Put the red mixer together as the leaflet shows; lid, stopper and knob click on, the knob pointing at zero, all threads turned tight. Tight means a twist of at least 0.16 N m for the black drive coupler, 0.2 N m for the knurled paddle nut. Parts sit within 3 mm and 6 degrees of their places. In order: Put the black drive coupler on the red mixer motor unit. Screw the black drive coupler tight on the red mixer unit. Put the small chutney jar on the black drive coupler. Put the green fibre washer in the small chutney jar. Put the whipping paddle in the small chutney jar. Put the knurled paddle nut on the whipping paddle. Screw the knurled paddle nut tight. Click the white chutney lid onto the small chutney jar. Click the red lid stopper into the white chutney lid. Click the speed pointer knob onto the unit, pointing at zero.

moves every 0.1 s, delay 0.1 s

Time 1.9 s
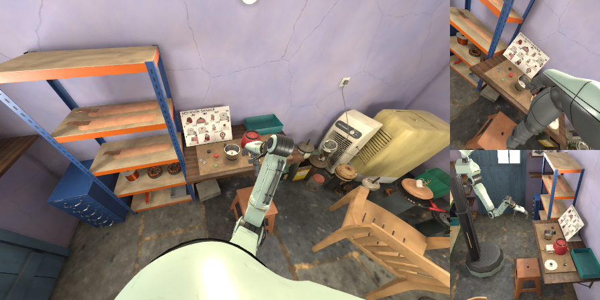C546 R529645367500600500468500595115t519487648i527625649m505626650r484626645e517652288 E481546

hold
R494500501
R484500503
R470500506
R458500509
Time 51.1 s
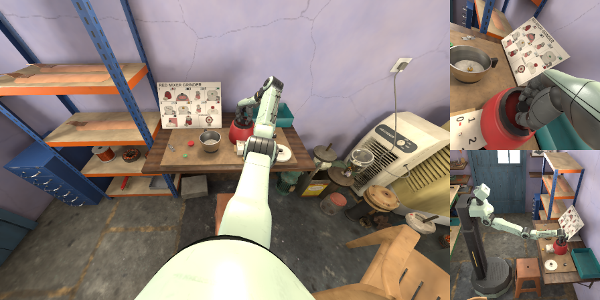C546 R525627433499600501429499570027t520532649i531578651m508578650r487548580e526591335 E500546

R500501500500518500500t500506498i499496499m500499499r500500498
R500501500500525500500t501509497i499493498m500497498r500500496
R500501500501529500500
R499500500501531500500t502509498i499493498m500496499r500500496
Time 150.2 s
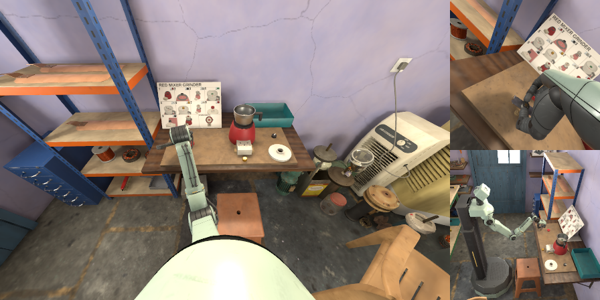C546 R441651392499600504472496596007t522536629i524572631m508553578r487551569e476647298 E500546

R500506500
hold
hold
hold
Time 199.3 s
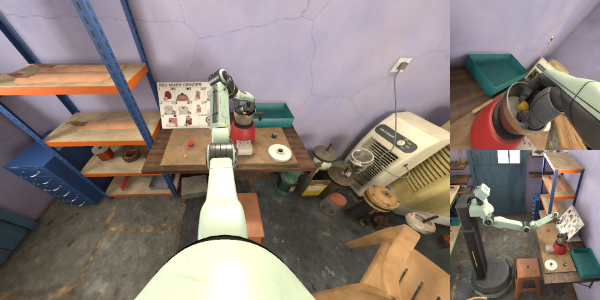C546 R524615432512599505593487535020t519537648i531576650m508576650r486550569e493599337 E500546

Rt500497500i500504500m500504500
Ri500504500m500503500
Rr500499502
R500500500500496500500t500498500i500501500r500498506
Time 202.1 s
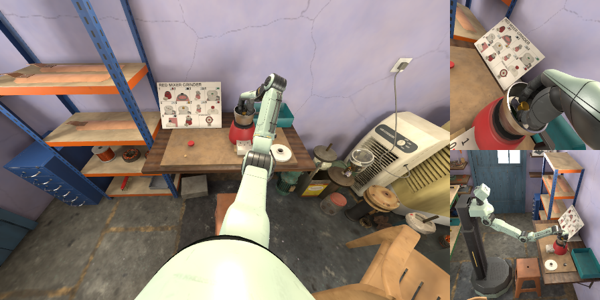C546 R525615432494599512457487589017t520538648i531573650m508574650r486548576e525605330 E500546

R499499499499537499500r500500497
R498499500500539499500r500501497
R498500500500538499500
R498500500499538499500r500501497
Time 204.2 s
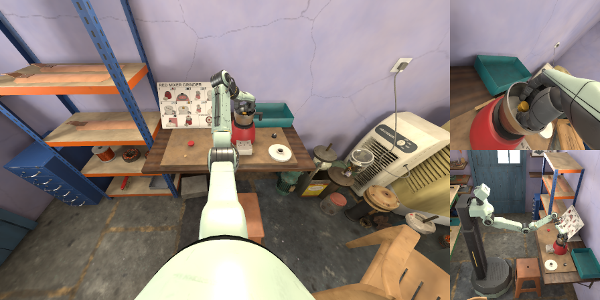C546 R524615432512599506586487550027t519533648i531580650m509580650r486548574e495605335 E500546

R502500499500461501500r500500503
R502500499500461501500
R502499499501461501500
R502500499501461501500
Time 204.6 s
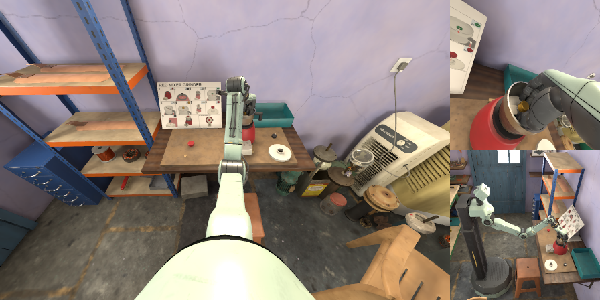C546 R524615432507599511545487588028t519533648i531580650m509580650r486548579e504615329 E500546

R503500500500462501500
R503499500500461501500
R502499501500460502500
R502499501500464502500
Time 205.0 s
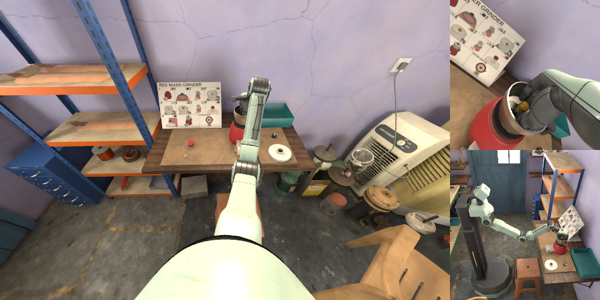C546 R525615432500599513487487598028t519532648i531580650m509580650r486548579e517613328 E500546

R502499500500469502500
R502499500500472501500i499499500m500499500
R501499501500476501500t500503500i499495500m500495500
R501499500500480501500t500504500i500494500m500494500
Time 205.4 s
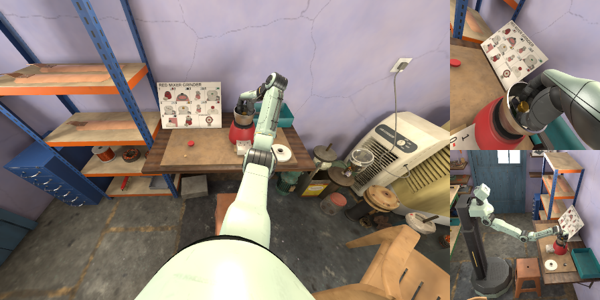C546 R525615432493599511441488580028t519532648i531580650m509580650r486548579e527600331 E500546

R501500500500487501500t500504501i500494500m500494500
Rt500504500m500498499
R500499499500505500500t500505500i500500499
R500500499500513500500t500503499i500497499m499497499
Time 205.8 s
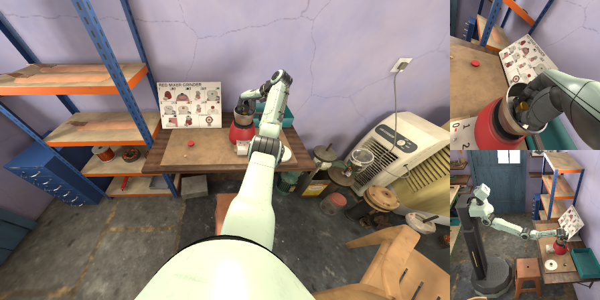C546 R525615432490599509426487566019t519536649i531574651m509574651r486548579e529590334 E500546

R499500499500520500500t501506498i499495498m499494498r500501498
R499500499500525500500t502509497i499493498m499492497r500500496
R499500499500527500500
R499499499500530500500m500494498r500500497
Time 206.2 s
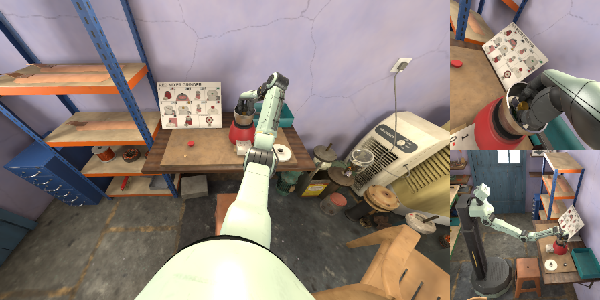C546 R525615432493599511448487585017t519538648i531574650m508574650r486549577e526603330 E500546

R498500499500536500500r500500497
R497500499499538499500r500500497
R498499500499538499500t501508498r500501497
R498500500500538499500r500501497
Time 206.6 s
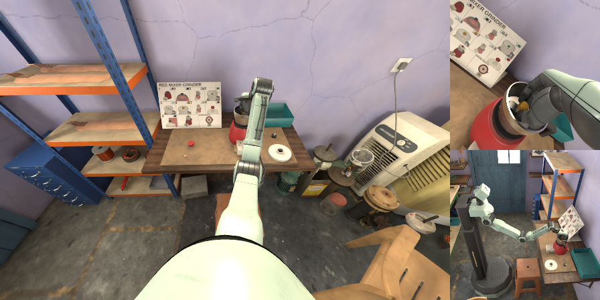C546 R525615432499599513498487599016t519538648i531573650m508573650r486548573e516615328 E500546

R498500500500539499500
R498500500499539499500r500501497
R498500501499539499500
R498500501499539499500m500495498r500501498
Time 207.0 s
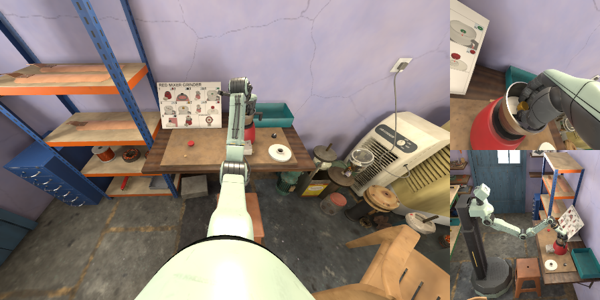C546 R525615432506599512555487583017t519538648i531573650m508573650r486550570e503615330 E500546

R498499501499534499500t500504499i499498499m500498499r500500501
R498499501499526499500t500501500i500501500m500501500
R499499500499516499500t500499500
R499499500499506499500i500501500m500501500
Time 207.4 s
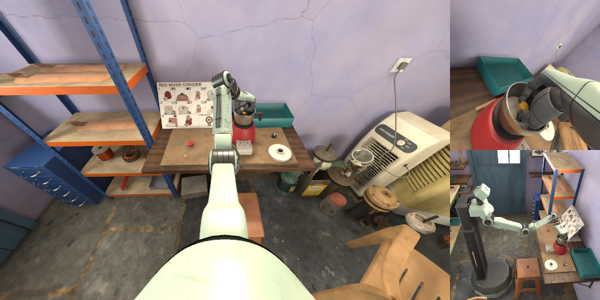C546 R524615432511599507588487545018t519537648i531574650m508574650r486550569e494604335 E500546

Rt501499500i500501500
Rt501499500i500502500m500501500
Rt501497500i500504500m500504500
Rt500497500
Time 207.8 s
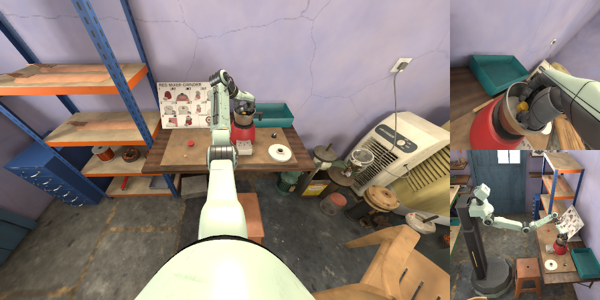C546 R524615432512599505591487540022t519535649i531576650m508576650r486550570e493601336 E500546

Rt500498500r500499501
R501500499500494500500m500502500r500498505
R501500499500484500500r500499507
R501501499500473500500r500499507
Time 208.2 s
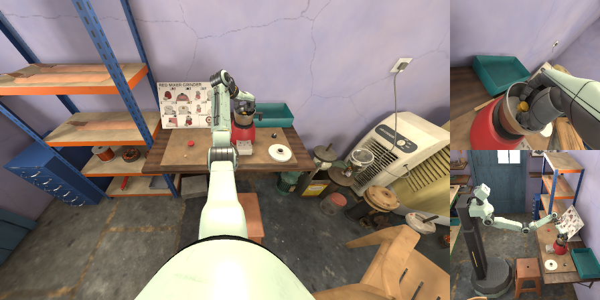C546 R524615432512599506587487547027t520533649i531579650m508580650r486549573e494603335 E500546

R501500499500464500500r500500505
R502500499500461501500
R503500499500460501500
R503500499500460501500
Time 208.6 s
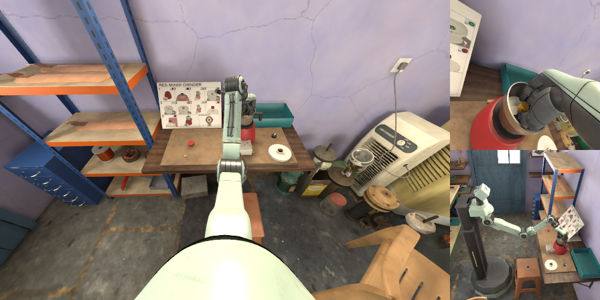C546 R524615432507599511550487585028t519533649i531579650m508580650r486548579e502614330 E500546

R502500499500461501500
R502500500500461501500
R503500500500460501500
R503499500500460502500
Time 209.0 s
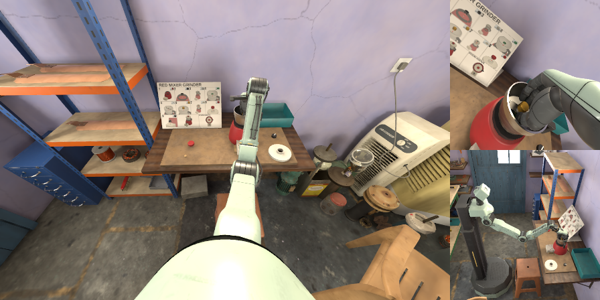C546 R525615432501599512492488599028t519533649i531579650m508580650r486548579e515614328 E500546

R502499500500464502500
R502499500500470502500
R501500500500473502500t500502500i499499500m500497499
R501500500500477501500t500505500i499495500m500494499
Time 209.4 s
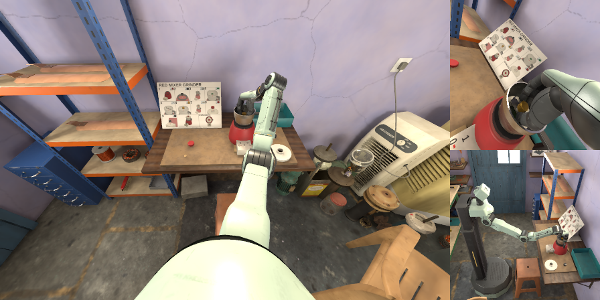C546 R525615432493599510444488582028t519533649i531579650m508580650r486548579e525603331 E500546

R501499500500483501500
R501499500500491501500t500504500i500495500m500495500
R500500500500499500500t500504500i501500500m500501500
R500500500500508500500t500503499i500498499m500499499
